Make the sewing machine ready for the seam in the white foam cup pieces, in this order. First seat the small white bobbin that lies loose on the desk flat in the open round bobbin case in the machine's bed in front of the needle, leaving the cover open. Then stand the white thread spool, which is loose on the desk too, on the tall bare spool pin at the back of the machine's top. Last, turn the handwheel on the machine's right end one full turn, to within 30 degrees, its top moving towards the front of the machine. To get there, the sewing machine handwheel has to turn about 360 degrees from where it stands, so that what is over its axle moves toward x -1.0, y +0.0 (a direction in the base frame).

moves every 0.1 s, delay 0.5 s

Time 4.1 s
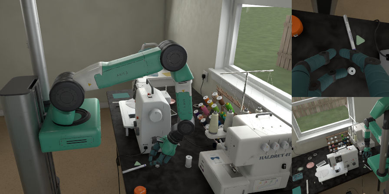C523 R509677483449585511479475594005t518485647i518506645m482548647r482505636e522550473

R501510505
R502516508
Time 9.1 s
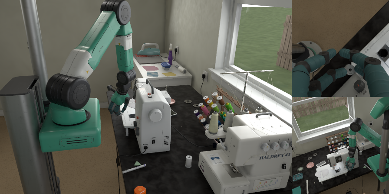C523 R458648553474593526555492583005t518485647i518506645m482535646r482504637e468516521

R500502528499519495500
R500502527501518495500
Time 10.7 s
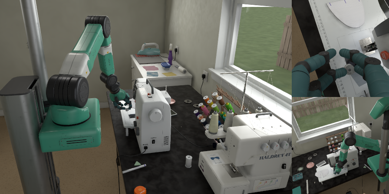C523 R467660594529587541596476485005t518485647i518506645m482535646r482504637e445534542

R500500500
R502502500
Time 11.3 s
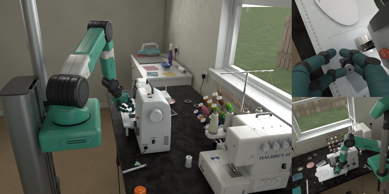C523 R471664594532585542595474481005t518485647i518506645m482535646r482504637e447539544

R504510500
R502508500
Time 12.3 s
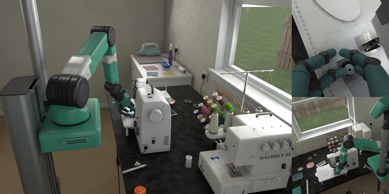C523 R474670594532585541595474481005t518485647i518506645m482535646r482504637e449545546

Rr500500499
Rm500505500r500499500
Rm500505500
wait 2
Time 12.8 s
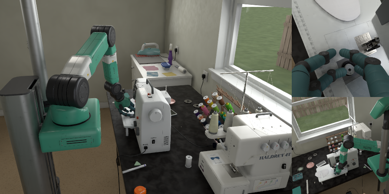C523 R474670594532585541595474481005t518485647i518506645m482535646r482504637e449545546

hold
Rm500501500
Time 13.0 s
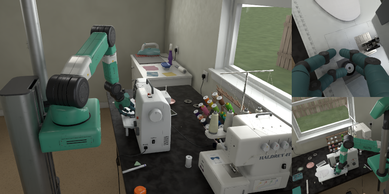C523 R474670594532585541595474481005t518485647i518506645m482539646r482505637e449545546

hold
hold
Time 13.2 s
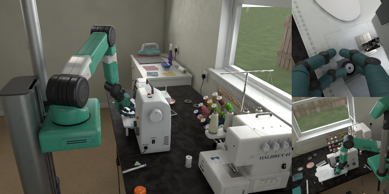C523 R474670594532585541595474481005t518485647i518506645m482541646r482504637e449545546

R496491500501502501500
R492481500502505502500
R486468499504510504500
R481459498506517507500
R478448496510524510500
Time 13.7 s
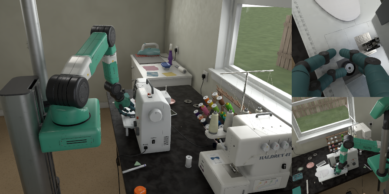C523 R474670594532585541595474481005t518485647i518506645m482544646r482504637e449545546

R479442492512530512500
R486439488513532514500
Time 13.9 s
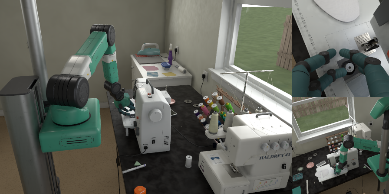C523 R473668594532585542595475479005t518485647i518506645m482544646r482504637e449544546

R495438486513533515500
R508437485512531515500
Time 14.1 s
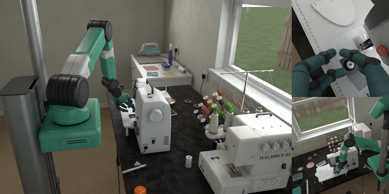C523 R470661594532585542593479470005t518485647i518506645m482544646r482504637e446538544

R520438484512529514500
R532442482512525513500
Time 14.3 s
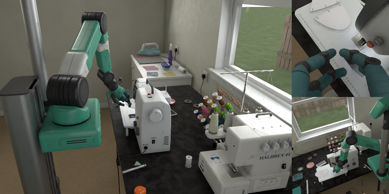C523 R465650593534584542587489452005t518485647i518506645m482544646r482504637e442529540

R540449481511521511500
R547454480510517508500
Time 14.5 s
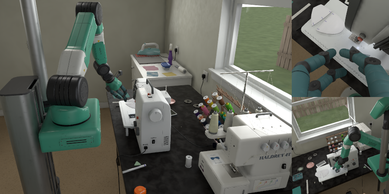C523 R463637590535584542574503433005t518485647i518506645m482544646r482504637e438519533

R551461477508514506500
R553469472507510503500
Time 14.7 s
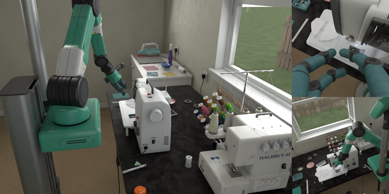C523 R465624587535584542556517419005t518485647i518506645m482544646r482504637e438509524

R555476468505508501500
R556483463503507500500
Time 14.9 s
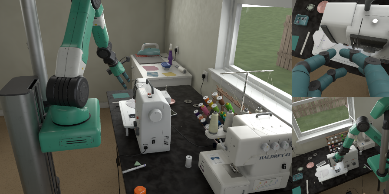C523 R470615584535583543543526414005t518485647i518506645m482544646r482504637e440501514

R555490461502506499500
R553498458500505500500
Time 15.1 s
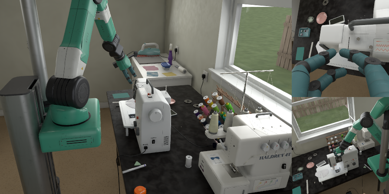C523 R480605580535582545530535411005t518485647i518506645m482544646r482504637e444495505

R551505456499505500500
R547513457498505502500
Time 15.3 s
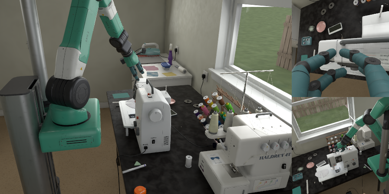C523 R490598575536581546522541411005t518485647i518506645m482544646r482504637e447492498

R543520458498505504500
R539529460498506508500
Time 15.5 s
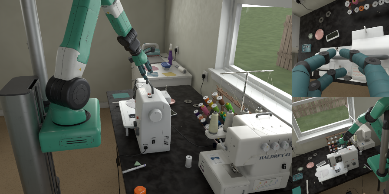C523 R505593565539580546516544412005t518485647i518506645m482544646r482504637e451490492

R536538460498507512500
R530546463497509515500
